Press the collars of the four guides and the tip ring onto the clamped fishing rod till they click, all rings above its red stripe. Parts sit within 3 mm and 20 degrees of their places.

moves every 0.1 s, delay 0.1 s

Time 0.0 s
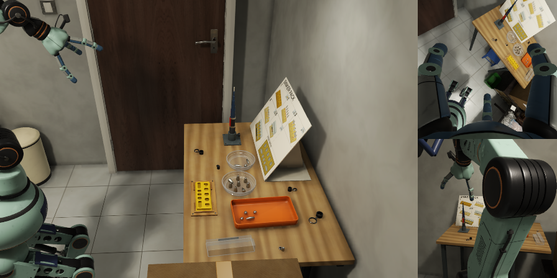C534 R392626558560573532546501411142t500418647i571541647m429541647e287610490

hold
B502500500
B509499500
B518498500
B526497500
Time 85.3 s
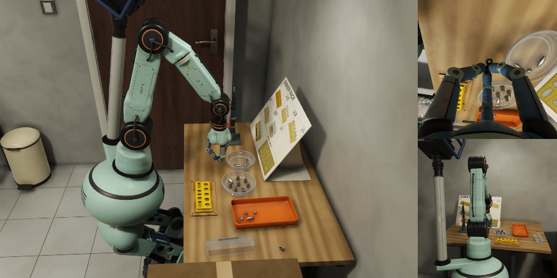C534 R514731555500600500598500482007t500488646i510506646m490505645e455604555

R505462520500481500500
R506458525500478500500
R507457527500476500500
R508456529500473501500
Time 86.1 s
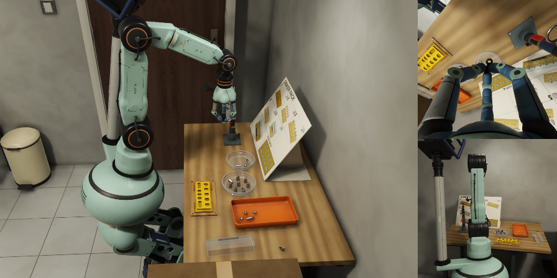C534 R519697575500600499589500546007t500488646i510506646m490505645e441601552

R510459531500472501500
R511460532500472501500t500509495i490493494m510495495
R512462534501473500500
R513465537501475500500
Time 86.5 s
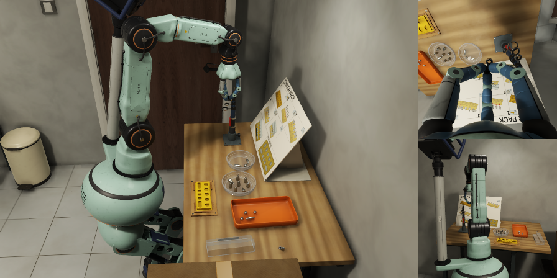C534 R523679589500600499562501578007t500488646i510506646m490505645e444602552

R515471538500477501500
R515486534500481501500
R513501527501486500500
R508512515501491500500
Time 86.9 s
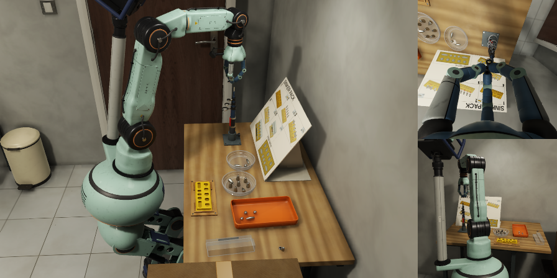C534 R529667606500600499530501595007t500488646i510506646m490506646e454604558

R503516505
R500511501
hold
R500500500
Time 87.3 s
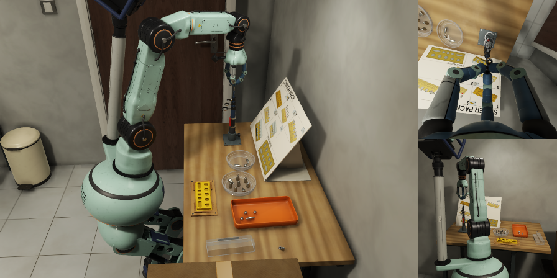C534 R530672609500600500525500597007t500488646i510506646m490506646e457605560

hold
hold
R500503500
R500505500500501500500
R500506499
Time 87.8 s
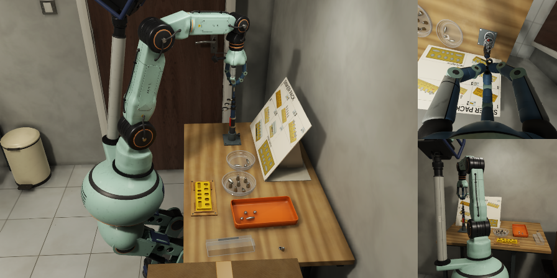C534 R530673609500600500525500597007t500488646i510505646m490506646e457605560

R500505499500501500500
R500505500
R500505501
R500506500
